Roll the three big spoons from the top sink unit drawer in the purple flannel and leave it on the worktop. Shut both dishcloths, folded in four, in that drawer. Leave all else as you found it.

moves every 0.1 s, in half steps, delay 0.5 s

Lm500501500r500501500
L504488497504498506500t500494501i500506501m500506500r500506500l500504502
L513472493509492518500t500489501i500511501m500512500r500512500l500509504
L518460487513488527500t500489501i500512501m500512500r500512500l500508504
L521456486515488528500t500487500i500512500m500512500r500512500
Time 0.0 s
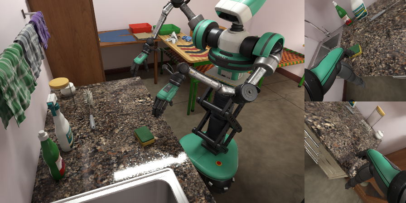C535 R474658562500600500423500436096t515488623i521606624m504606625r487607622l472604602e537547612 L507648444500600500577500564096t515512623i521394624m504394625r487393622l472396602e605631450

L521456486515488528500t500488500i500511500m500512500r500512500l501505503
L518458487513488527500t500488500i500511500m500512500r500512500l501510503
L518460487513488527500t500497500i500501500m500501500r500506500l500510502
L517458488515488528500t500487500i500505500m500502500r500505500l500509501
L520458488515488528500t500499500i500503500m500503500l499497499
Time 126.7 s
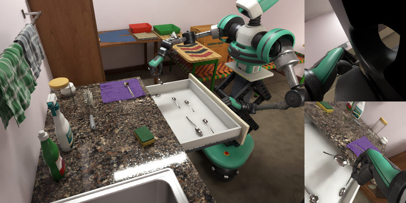C535 R499656544501599489419494442000t518537607i519551608m506545562r490543556l478542550e566618634 L608701523411546509546589496000t517455623i520446625m504459620r487453621l475450608e684644460

R481488493499522497500 Lm501504497
R488492496500514500500
Ll500501500
Lm500502499l501501499
hold
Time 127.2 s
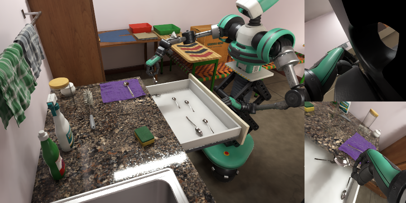C535 R493653542502599486408496460000t518537607i519551608m506545562r490543556l478542550e564616628 L608701523411546509546589496000t517455623i520446625m504459620r487453621l475449608e684644460

hold
Lm501504497l499499501
B502500500
B504500500
L504496502t499470484m500502499l501501499 B505500500
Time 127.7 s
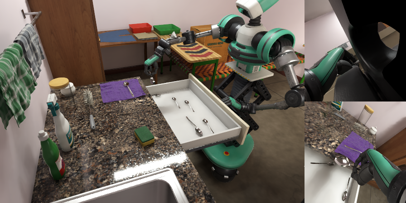C535 R491652541501599486405497468000t518537607i519551608m506545562r490543556l478542550e564615625 L608701523411546509546589496000t517455623i520446625m504459620r487453621l474448608e684644460

Lm500501500l501502499 B506500500
Ll501501499 B507500500
Lt506469482l499499500 B508500500
B509500500
Lt506468482 B510500500
Lt503469483l506501499 B510500500
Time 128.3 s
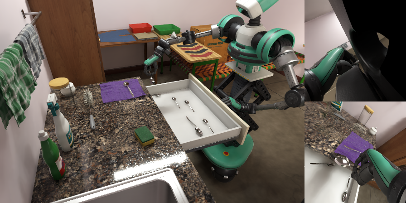C535 R490652541501599486405497468000t518537607i519551608m506545562r490543556l478542550e563615624 L608701523412546509546589496000t517455623i520446625m505460620r487453621l474448609e683644460

B510500499
Lt505469482l498498501 B511500499
Lt506469482l497495501 B511500500
Ll497494501 B511500500
Ll499499500 B510500500
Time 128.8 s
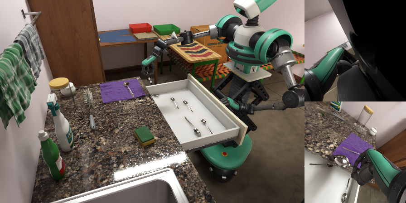C535 R486652539501599486405497468000t518537607i519551608m506545562r490543556l478542550e558615623 L604701522411546509546589496000t518455623i521447625m505460620r487453621l474448608e679644458

Lt503467481i499521490l500499500 B510500500
B509500500
Lt507467480i499522489l501500500 B508500500
B507500500
B506500500
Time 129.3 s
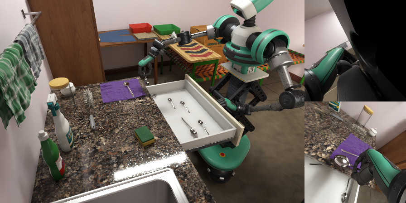C535 R481652538501599486405497468000t518537607i519551608m506545562r490543556l478542550e553615621 L599701520412546509546589496000t518455623i521447625m505460620r487453622l473445608e674644457

B505500500
B504500500
hold
hold
Lt502468481i499522489 B501500500
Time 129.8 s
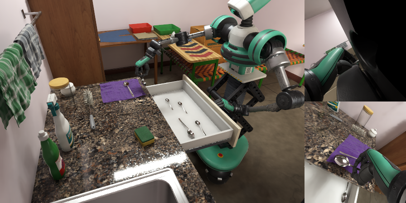C535 R476652536501599486405497468000t518537607i519551608m506545562r490543556l478542550e549615620 L594701519412546509546589496000t518454623i520446625m505460620r487453622l473445608e670644455

Lt506468481 B503500500
B505500500
Li499523489 B507500500
Lt507467480 B509500500
B510500500
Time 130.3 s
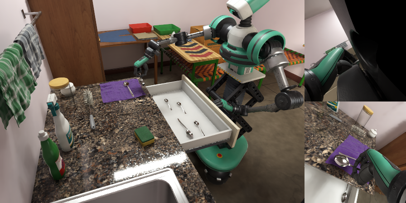C535 R475652536501599486405497468000t518537607i519551608m506545562r490543556l478542550e547615619 L593701518412546509546589496000t518454623i520446625m505460620r487453622l473445608e668644455

Li500522489 B510500500
B510500500
B510500500
B509500500
B507500500
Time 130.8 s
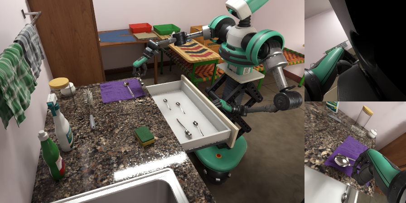C535 R472652535501599486405496468000t518537607i519551608m506545562r490543556l478542550e545615618 L590701517412546509546589496000t518454623i520446626m505460620r487453622l473445608e665644454

B506500500
Lt502468481
Lt506467480 B502500500
Lt502468481
Lt507468480
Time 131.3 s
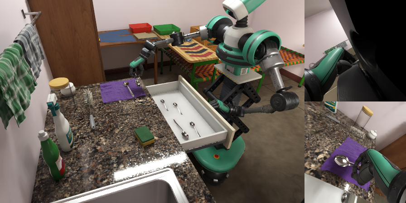C535 R467652533501599486405497468000t518537607i519551608m506545562r490543556l478542550e540615617 L585701516412546509546589496000t518454623i520446626m505460620r487453622l473445608e660644452

hold
hold
R487504498498500499500 L500500500t503468481
R474510494496500498500
R469514491494500499500
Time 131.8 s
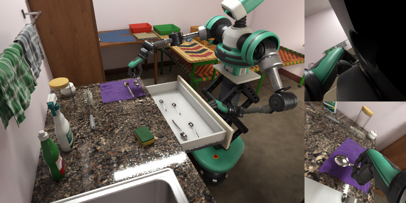C535 R466652533501599486405497468000t518537607i519551608m506545562r490543556l478542550e538615616 L583701515412546509546589495000t518454623i519446626m505460620r487453622l473445608e659644451

R468514493494500499500 Lt503469482
R468512493494500499500
R468510493
R471514492496500500500
R474518494
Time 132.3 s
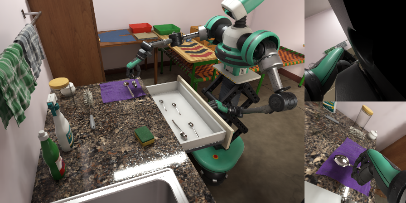C535 R462654532502599484405497468000t518537607i519551608m506545562r490543556l478542550e538615614 L583702515411545509545589496000t517453622i519445626m505460620r487453622l473445608e658644452

R479524494
R482526495t501506496i500498500
R490522497
R496518500
R500514500
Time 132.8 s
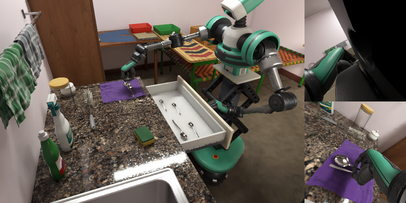C535 R454658529503598480405497468000t518537607i519551608m506545562r490543556l478542550e538615606 L584702515411546509545589496000t517453622i519445626m505460620r487453622l473445608e659644452

R500512500
R500508500
R500508500t501505497i500497498
R502508501t501503498i501498498m500500502r500499501l501499501
R501508503m500500503r500499502l501499503
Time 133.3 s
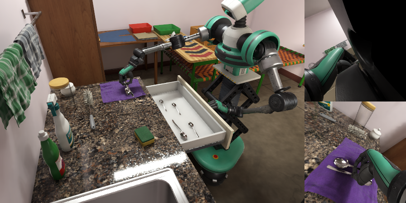C535 R451664529503598480405497468000t518537607i519552609m506545562r490543556l478542550e539616599 L584702515411546509545589496000t517453622i519445626m505460620r487453622l473445608e659644452

R499506502m500499504r500499503
R500506500i500498499r500499503l500499503
hold
hold
hold
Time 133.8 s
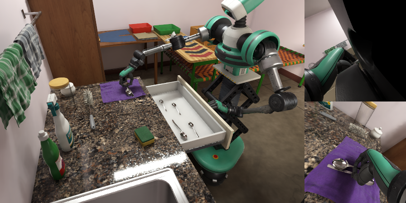C535 R451667528503598479405496468000t518537606i519552609m506545563r490543556l478541551e539617599 L584702515411546509545589496000t517453622i519445626m505460620r487453622l473445608e659644452

hold
Rt500502499m500500501
Rt500501500i500499500
Rt500499500i500501500m500500499
Rt500498500i500502500m500500499
Rt500497500i500503500
Rt500497500
Rt500493501i499509499m500500502r500500502l500500502
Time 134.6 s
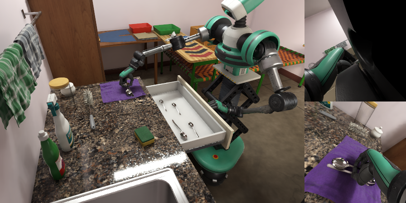C535 R451668528503598480405497468000t518537606i519552609m506544567r490541560l478540554e539617598 L584702515411546509545589496000t517453622i519445626m505460620r487453622l473445608e659644452

Rt500493501i499510499m500500506r500499504l501499503
Rt500496500m500500506r500499505l501498503
Rm500500505r500499503l501499503
Rm500500503r500500502l500500502
hold
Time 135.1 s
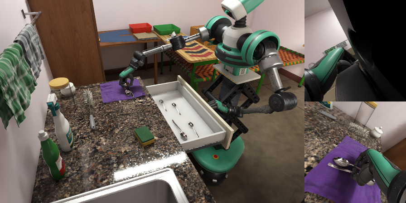C535 R451668528503598480405496468000t518534606i519555609m506544566r490541560l478540554e539617599 L584702515411546509545589496000t517453622i519445626m505460620r487453622l473445608e659644452

Rr500500501
Rl500500501
hold
hold
hold
R500500500
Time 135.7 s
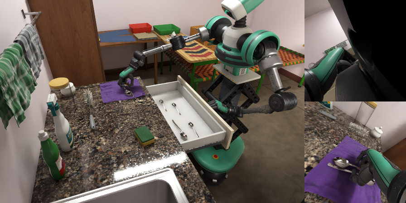C535 R451668528503598480405497468010t518529606i518565608m506543574r490540566l479539559e539617599 L584702515411546509545589496000t517453622i519445626m505460620r487453622l473445608e659644452

hold
hold
R500500500
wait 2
R499468502498500499500t500499500
R504440500
R527444491501500498500 L500496500
R553468480504500497500e495496533
R568484472505500498500
R571488471504500500500
R573490470505500498500
R573488470505498498500
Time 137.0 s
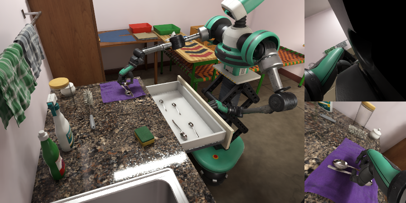C535 R451662528503598479405496468010t518529606i518565608m506543574r490540566l479539560e539615600 L584702515411546509545589496000t517453622i519445626m505460620r487453622l473445608e659644452

R573488470505498498500
R571490471
R568494467504500497500
R566502462
R565508456e503502477
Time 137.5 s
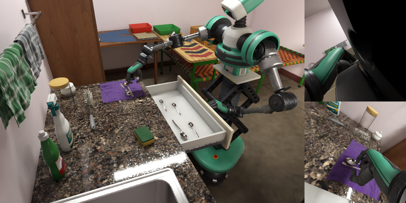C535 R467656522504598483405498469011t518528606i518565608m506543574r490540566l479539560e538616607 L584702515411546509545589496000t517453622i519445626m505460620r487453622l473445608e659644452

R562514453e503502472
R557512453
R559516454
R560516452
R560516452
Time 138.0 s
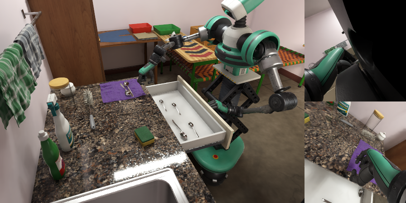C535 R486654513505599486405500468011t518528606i518565608m506543574r490540566l479539560e539618606 L584702515411546509545589496000t517453622i519445626m505460620r487453622l473445608e659644452

R560514452
R560514452
R560516452
R558516451e515502456
R558516451
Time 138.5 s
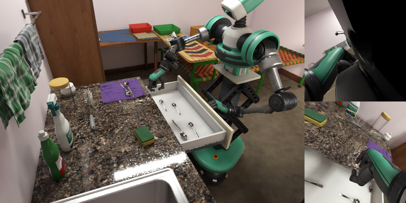C535 R502658500505599486405500468011t518528606i518565608m506543574r490540566l479539560e540620598 L584702515411546509545589496000t517453622i519445626m505460620r487453622l473445608e659644452

R554514455
R536508473
hold
hold
hold
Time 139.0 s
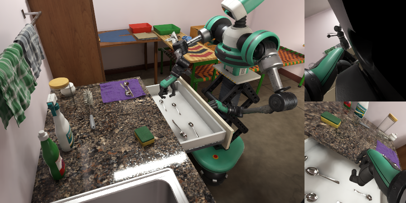C535 R517663487505599486405501468011t518528606i518565608m506543574r490540566l479539560e544622587 L584702515411546509545589496000t517453622i519445626m505460620r487453622l473445608e659644452

hold
hold
R510520489502498501500e505498489
R522540479e512500477
R527548473502500501500
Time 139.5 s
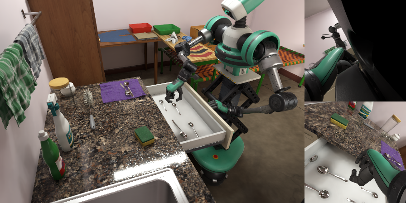C535 R525665481505599486405500468011t518528606i518565608m506543574r490540566l479539560e547623581 L584702515411546509545589496000t517453622i519445626m505460620r487453622l473445608e659644452

R527548473501500503500
R527550473
R526550475502500501500
R522550478502500501500
R516552481
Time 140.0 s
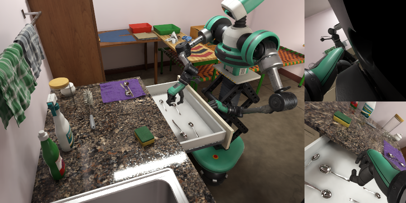C535 R527670478505599487405501467011t518528606i518565608m506543574r490540566l479539560e548623579 L584702515411546509545589496000t517453622i519445626m505460620r487453622l473445608e659644452

R509558487
R505558489e522514482
R504560493e522512482
R502554492
R503534495
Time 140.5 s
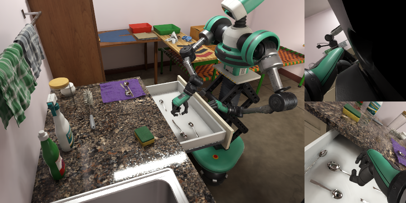C535 R534684471504599489405500467011t518528606i518565608m506543574r490540566l479539560e555627571 L584702515411546509545589496000t517453622i519445626m505460620r487453622l473445608e659644452

R500512500
hold
hold
R502508501
R502516501
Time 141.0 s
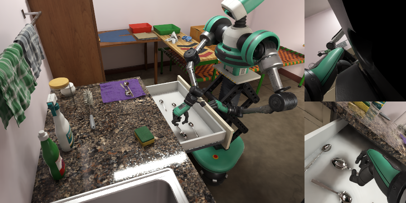C535 R535699469504599489405500467011t518528606i518565608m506543574r490540566l479539560e562631566 L584702515411546509545589496000t517453622i519445626m505460620r487453622l473445608e659644452

R504520502
R501520503
R501520503
R499520502
R500518500
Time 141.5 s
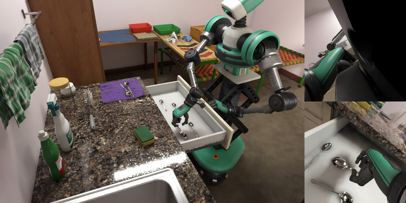C535 R535701469504599489405500467011t518528606i518565608m506543574r490540566l479539560e563632566 L584702515411546509545589496000t517453622i519445626m505460620r487453622l473445608e659644452

R500518500
hold
R500504500
hold
hold
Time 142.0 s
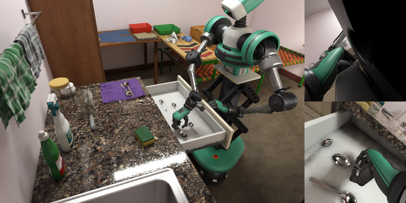C535 R535706469504599489405500467011t518528606i518565608m506543574r490540566l479539560e565634565 L584702515411546509545589496000t517453622i519445626m505460620r487453622l473445608e659644452

Rt500503500i500497500
Rt500505500i500495500
Ri500495500
Ri501495500
Rt500502500i501495500
Ri501495500
Rt500502500i500495500
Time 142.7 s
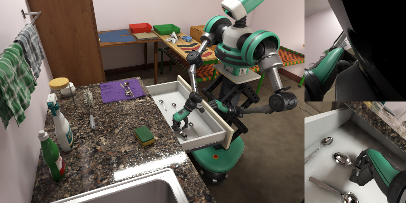C535 R535708469504599489405500467010t518529606i518565608m506543574r490540566l479539560e567635564 L584702515411546509545589496000t517453622i519445626m505460620r487453622l473445608e659644452

Rt500503500i500495500
Rt500503500i500495500
Rt500499500i500499500
Rt500501498i501498498l500500499
Rt500504497i501496496m500500497r500500497l501500497
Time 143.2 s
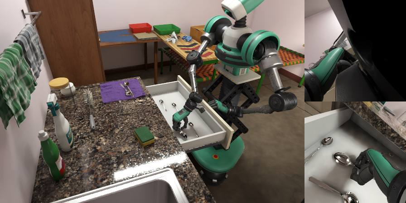C535 R535708469504599489405500467001t518534607i519558608m506543574r490540566l479539560e567635564 L584702515411546509545589496000t517453622i519445626m505460620r487453622l473445608e659644452

Ri501496497
Rt500505498i500496498m500500497
Rm500500497r500500497l501500497
Rm500500497
Rm500500497r500500497
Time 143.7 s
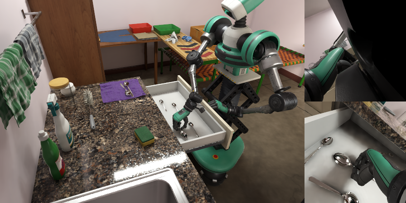C535 R535708469504599489405500467000t518535606i519553608m506543574r490540566l479539559e567635564 L584702515411546509545589496000t517453622i519445626m505460620r487453622l473445608e659644452

Ri501496499m500500497r499500497l500500498
R502496501498500499500
R502494501498502499500t501504498m500500497r500501497l500501498
R499494502
R500494500
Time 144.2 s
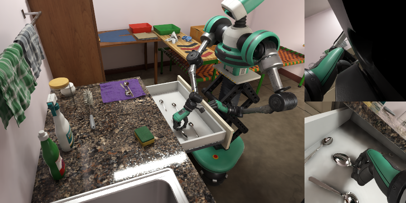C535 R535708469504599489405500467000t517536606i519552607m507543569r491540561l480539555e567635564 L584702515411546509545589496000t517453622i519445626m505460620r487453622l473445608e659644452

R500490500t501504499i500496497m500501498r499501499l500501499
R500486500
R500484500
R500484500t501504499i501496498m500501499r500501499l500501499
R500482500
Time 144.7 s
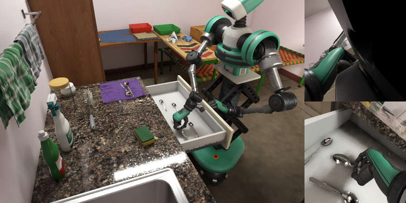C535 R536707469504599488405500468000t517537605i520551608m507544565r491541558l479540552e566635565 L584702515411546509545589496000t517453622i519445626m505460620r487453622l473445608e659644452

R499480502
R501478503
R502476501
R500472500t501505498r500501500e487486504
R500470500
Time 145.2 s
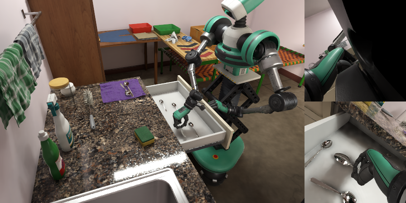C535 R536704469504599488405500468000t517538606i519551607m507545563r490542557l478541551e565634565 L584702515411546509545589496000t517453622i519445626m505460620r487453622l473445608e659644452

R499470502
R499474502
R500482500
hold
hold
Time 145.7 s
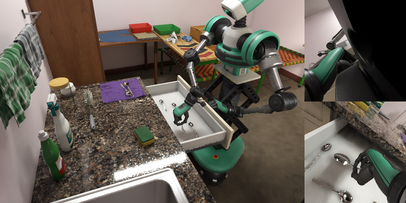C535 R536698469504599488405500468000t518538606i520551608m507545562r490542556l478542551e562632567 L584702515411546509545589496000t517453622i519445626m505460620r487453622l473445608e659644452

hold
R499478506
R496456512
R495444513
R495444513e475478514
R495446513e471468512
